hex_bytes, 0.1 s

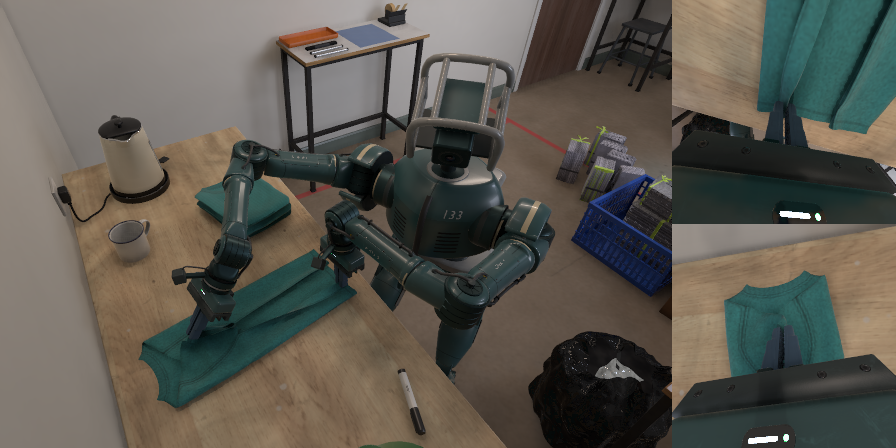R -308 826 563, -46 80 -37, -62 0 78, 4. L 13 850 729, 0 100 0, -62 0 78, 5. Base. Camera 1767, 0 67 74, 100 0 0

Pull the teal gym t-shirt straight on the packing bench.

7D981F839800800800F0F80380B818800800800F13800800800
